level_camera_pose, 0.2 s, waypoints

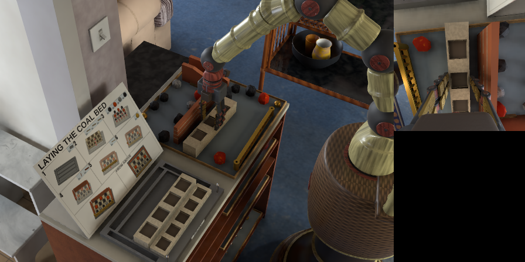R 64 1299 1259, 0 100 0, -83 1 56, 54. Base. Camera 1369, 1 73 68, 100 -1 0
R516825565500600500417501556054 B500500500

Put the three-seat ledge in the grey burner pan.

R516825565500600500417501556044
